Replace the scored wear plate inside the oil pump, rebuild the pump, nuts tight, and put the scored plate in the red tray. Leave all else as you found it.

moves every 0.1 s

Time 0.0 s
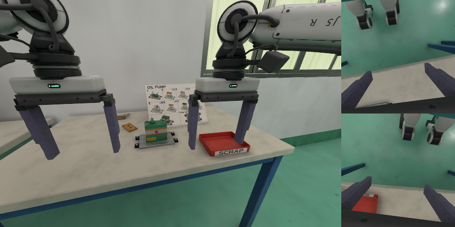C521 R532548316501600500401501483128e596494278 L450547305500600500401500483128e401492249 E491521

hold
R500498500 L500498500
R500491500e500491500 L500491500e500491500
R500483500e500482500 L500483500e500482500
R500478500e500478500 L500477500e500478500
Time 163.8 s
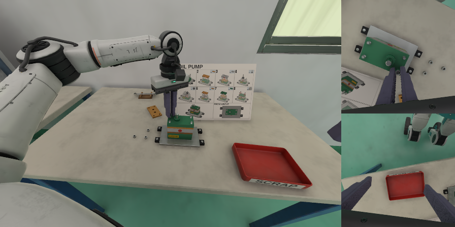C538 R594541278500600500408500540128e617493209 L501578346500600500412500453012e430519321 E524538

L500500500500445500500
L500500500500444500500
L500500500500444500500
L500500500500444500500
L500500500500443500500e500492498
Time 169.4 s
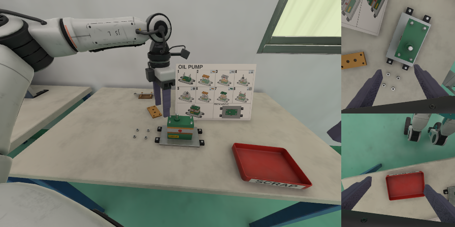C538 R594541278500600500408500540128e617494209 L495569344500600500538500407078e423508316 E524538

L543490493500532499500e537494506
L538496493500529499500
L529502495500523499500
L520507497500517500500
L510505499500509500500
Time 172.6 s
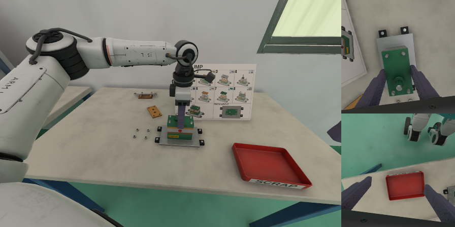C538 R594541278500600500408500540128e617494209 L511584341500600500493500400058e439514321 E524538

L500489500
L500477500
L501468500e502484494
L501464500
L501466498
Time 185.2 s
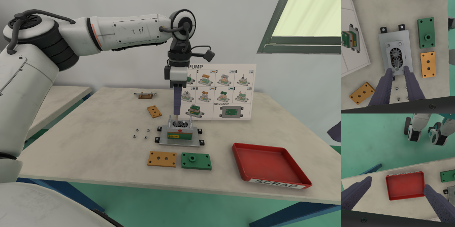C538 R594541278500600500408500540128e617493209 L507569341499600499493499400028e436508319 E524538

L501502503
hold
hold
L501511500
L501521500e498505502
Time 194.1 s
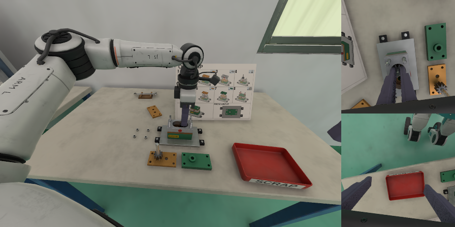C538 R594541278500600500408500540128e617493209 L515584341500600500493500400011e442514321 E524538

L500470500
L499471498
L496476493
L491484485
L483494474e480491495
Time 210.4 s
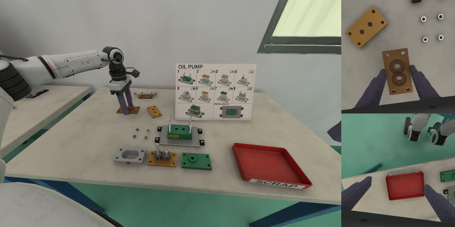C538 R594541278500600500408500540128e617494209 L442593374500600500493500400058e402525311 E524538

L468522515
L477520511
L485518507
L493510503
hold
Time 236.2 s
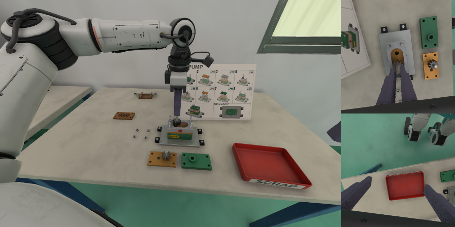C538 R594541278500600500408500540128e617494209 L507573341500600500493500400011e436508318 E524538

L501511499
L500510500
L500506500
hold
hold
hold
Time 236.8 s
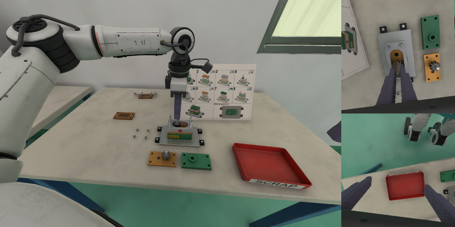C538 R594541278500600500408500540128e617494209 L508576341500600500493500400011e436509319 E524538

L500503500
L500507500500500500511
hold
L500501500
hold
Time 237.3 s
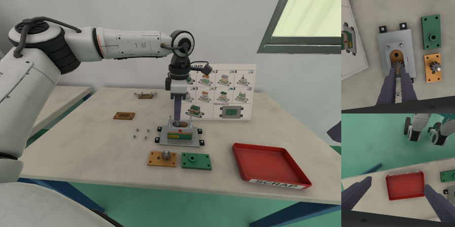C538 R594541278500600500408500540128e617494209 L508578341500600500493500400015e436510320 E524538

hold
hold
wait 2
L500489500e500493497
L500478500e500489495
L499475498e500489495
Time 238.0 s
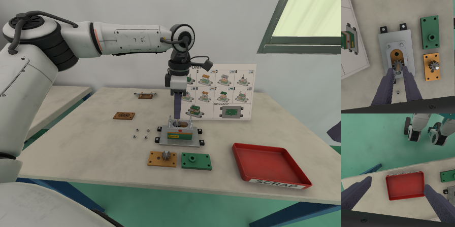C538 R594541278500600500408500540128e617494209 L508575341500600500493500400022e436508318 E524538

L498479494e498491495
L495489485e492493496
L491501474500500500506e485496496
L488512467
L486520463
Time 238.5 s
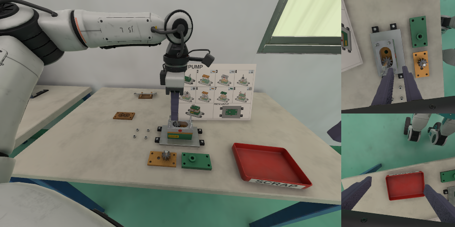C538 R594541278500600500408500540128e617494209 L504570331500600501493501400022e430505316 E524538

L487524463
L488526465
L489526470
L491526476
L494524484e497506502
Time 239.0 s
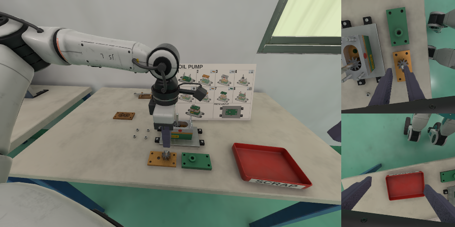C538 R594541278500600500408500540128e617494209 L498584313500600501493501400028e423509316 E524538

L497519491e500502501
L499510496e500502501
L500503499
hold
hold
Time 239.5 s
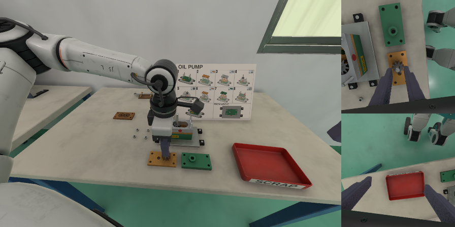C538 R594541278500600500408500540128e617494209 L497590310500600500493500400028e423510317 E524538

L500508500
L500515501
L500515501
L500511500500499500500
L500506499
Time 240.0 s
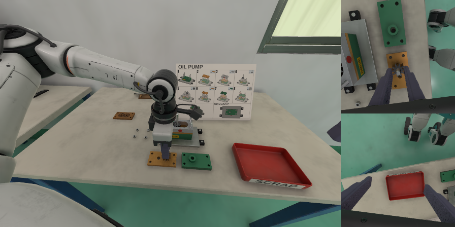C538 R594541278500600500408500540128e617494209 L497596310500600500493500400028e424512318 E524538

hold
hold
L500500500500500500472
hold
hold
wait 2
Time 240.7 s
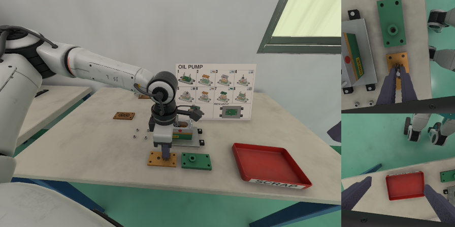C538 R594541278500600500408500540128e617494209 L497596310500600500493500400011e424513318 E524538

hold
L500499501
L500492501
L500485500
L500482500
L500485500
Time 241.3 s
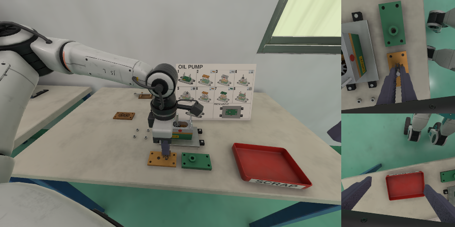C538 R594541278500600500408500540128e617494209 L497591311500600500493500400011e423511317 E524538

L500491500
hold
L500499500
hold
L501498501
L503489505
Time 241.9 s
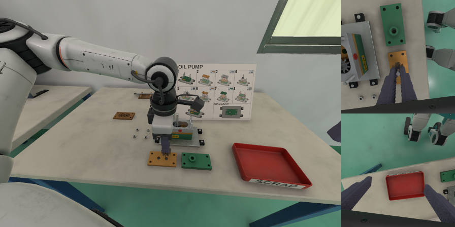C538 R594541278500600500408500540128e617494209 L497588311500600500494500400011e423510317 E524538

L507478510500501500500
L511470517e508488497
L515464524e513486497
L518463528e517488498
L519464529e520489499
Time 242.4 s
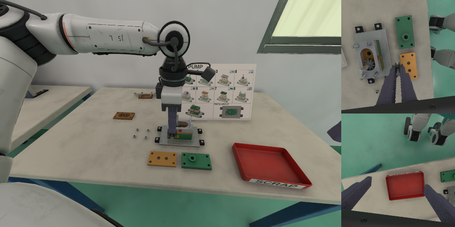C538 R594541278500600500408500540128e617494209 L502574320500600499493499400011e429504316 E524538

L519465530501501500500e523490499
L518468530e525491499
L518475528e525494499
L516483525e523497499
L512498519e516502501
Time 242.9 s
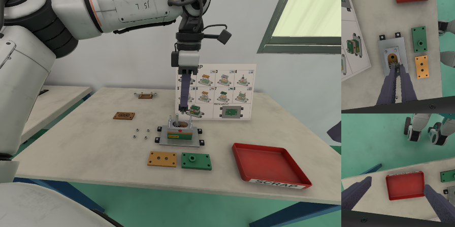C538 R594541278500600500408500540128e617494209 L513557336500600499492499400011e443501315 E524538

L507513513e507506503
L503525507
L501532502500501499500
L500531500
L500524500
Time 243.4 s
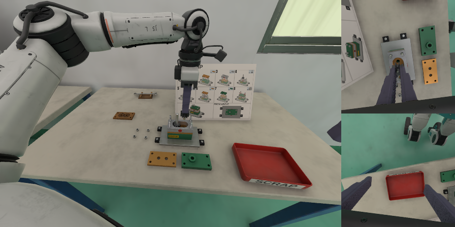C538 R594541278500600500408500540128e617493209 L515570341500600500491500400011e444506318 E524538

L500512500
L500503500
hold
hold
L500511499
L500521499
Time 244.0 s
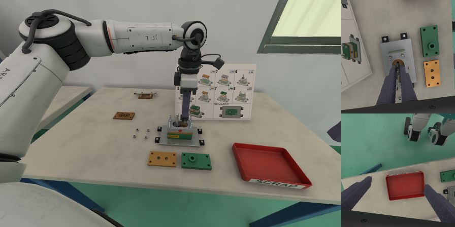C538 R594541278500600500408500540128e617494209 L515575341500600500491500400011e443508319 E524538

L500520500
L499514500
L499512500500499500500
L500511500
L500506500
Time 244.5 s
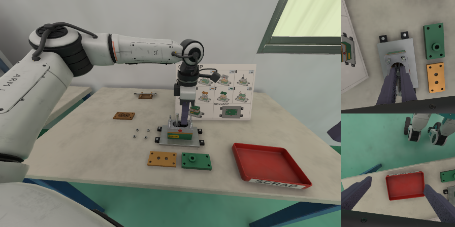C538 R594541278500600500408500540128e617494209 L515584341500600500492500400011e443512321 E524538

L500501500
hold
hold
L500503500
L500507500500500500511
hold
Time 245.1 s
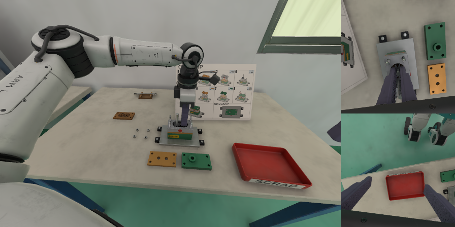C538 R594541278500600500408500540128e617494209 L515586341500600500492500400011e443513321 E524538

hold
hold
hold
hold
L500488500
L500475500e502486495
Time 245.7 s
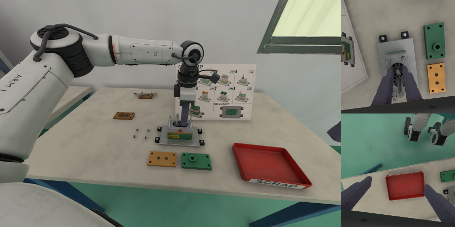C538 R594541278500600500408500540128e617494209 L515582341500600500492500400022e443512321 E524538

L500467499
L500466499500500501540
L498470497500500500540
L495476493500500500540
L486486482500500500540
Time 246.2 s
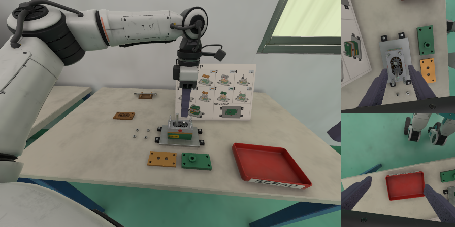C538 R594541278500600500408500540128e617494209 L514567339500600500492500400051e442505318 E524538

L478495471500500500526
L473507465
L472516463e468501495
L474525466499499501500e472504496
L477533470e477509498
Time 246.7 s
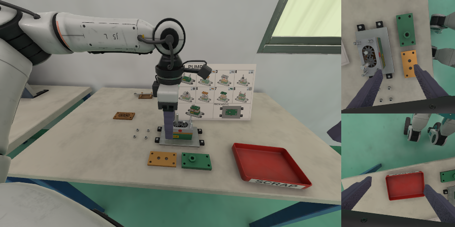C538 R594541278500600500408500540128e617494209 L499574319500600501493501400077e425505315 E524538

L481540475
L485543480
L490542486
L494539492
L497532496
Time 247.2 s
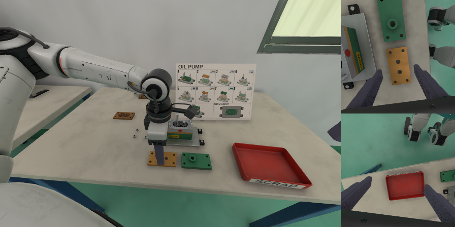C538 R594541278500600500408500540128e617493209 L493597311500600500493500400077e420513317 E524538

L499524498
L500513499e502503502
Le501498500
hold
hold
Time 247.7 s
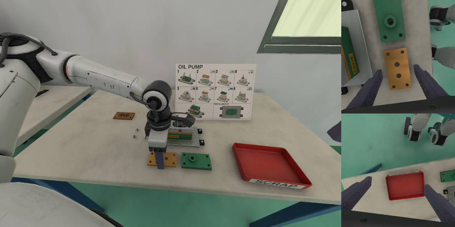C538 R594541278500600500408500540128e617494209 L493602311500600500493500400077e421515318 E524538

L499505500500499500500
L499511500
L500511500
L501508500
L500505500
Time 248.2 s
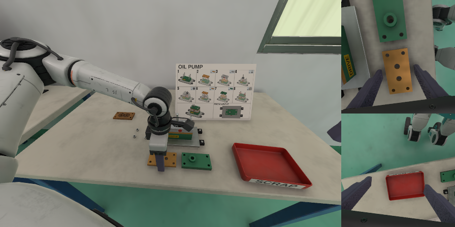C538 R594541278500600500408500540128e617494209 L493606311500600500493500400077e421517319 E524538

hold
hold
L500500500500500499460
L500500500500500499460
L500500500500500500460
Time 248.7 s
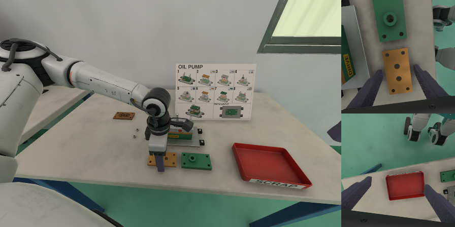C538 R594541278500600500408500540128e617494209 L493606311501600500493500400066e421518319 E524538

hold
L500500500500500500460
L500500500500500500490
L500498500500500500490
L500492500500500500490
L501485500
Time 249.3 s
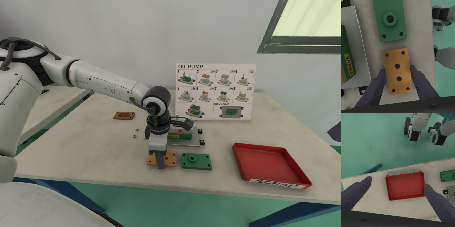C538 R594541278500600500408500540128e617493209 L493605310500600500493500400058e421517318 E524538

L501481500
L500481501
L500488500
hold
hold
hold
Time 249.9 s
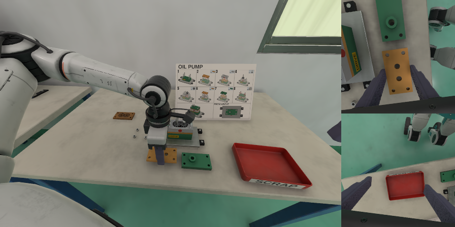C538 R594541278500600500408500540128e617493209 L493599311500600500493500400058e420515317 E524538

L501486502
L503472505
L507462512e504482494
L512457519
L516457526
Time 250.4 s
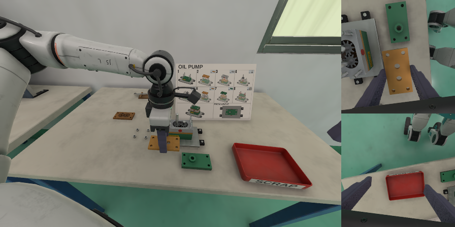C538 R594541278500600500408500540128e617493209 L496583316500600499493499400058e421509315 E524538

L519461530
L521465533501500500500
L521469534
L521477534
L519487531
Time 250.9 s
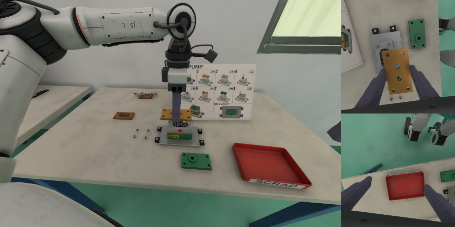C538 R594541278500600500408500540128e617493209 L507566334500600499493499400058e434504317 E524538

L514500523
L508509514e510502502
L504508507
L501502502
hold
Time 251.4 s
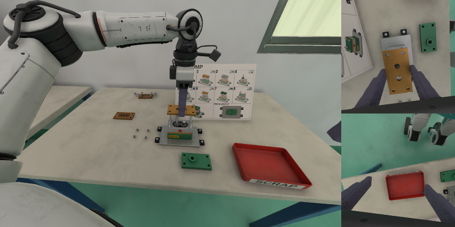C538 R594541278500600500408500540128e617494209 L511568341500600500493500400058e440505318 E524538

hold
L500504499
L499509499500501500500
L499511499
L500510500
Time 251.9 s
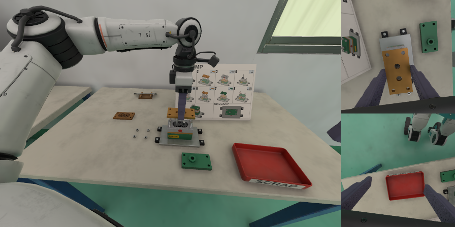C538 R594541278500600500408500540128e617494209 L511572341500600500492500400058e439507318 E524538

L500506500
hold
hold
hold
L500504500
L500510500
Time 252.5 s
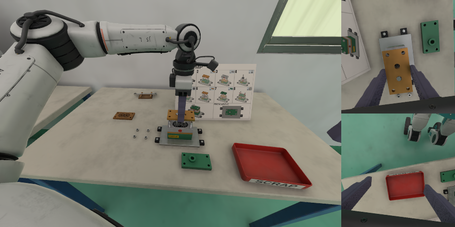C538 R594541278500600500408500540128e617494209 L511575341500600500493500400058e439508319 E524538

L500513499
L500513500
L500514500
L500513499
L500506500
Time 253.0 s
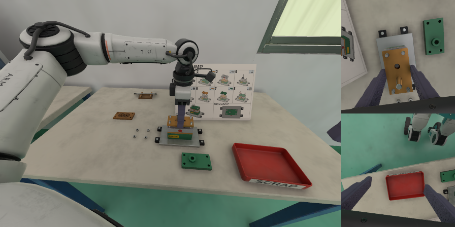C538 R594541278500600500408500540128e617494209 L511583341500600500493500400058e439511320 E524538

hold
hold
L500499499
hold
L500499500
L500504500
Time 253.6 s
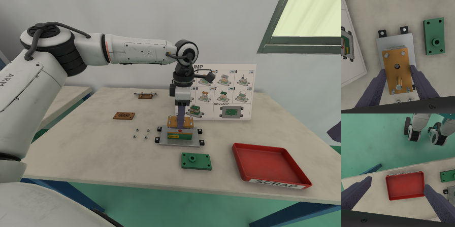C538 R594541278500600500408500540128e617494209 L511583341500600500493500400058e439512320 E524538

L500511500500500500516
L500509500
hold
hold
hold
